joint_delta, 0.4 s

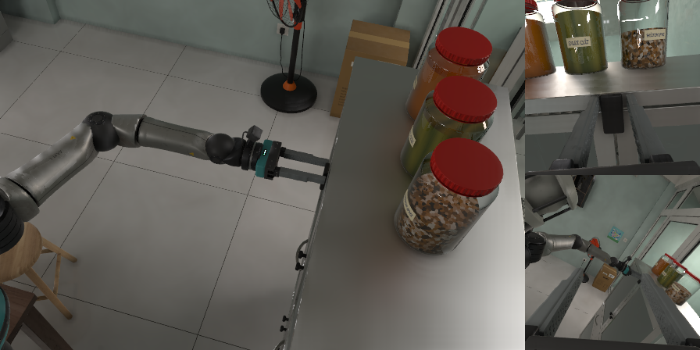R joints 68 39 4 112 -53 83 -28, 276 -101 1626, 1 100 -7, 90 2 43, 80. L joints 92 78 -93 77 -92 -1 3, 605 498 1434, 100 2 1, 2 -100 0, 38. Torso joints 492. Camera 598 -131 2188, -12 61 -79, 96 26 5

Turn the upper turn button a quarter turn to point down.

R499500501500501500500500 L499500498500497498508522
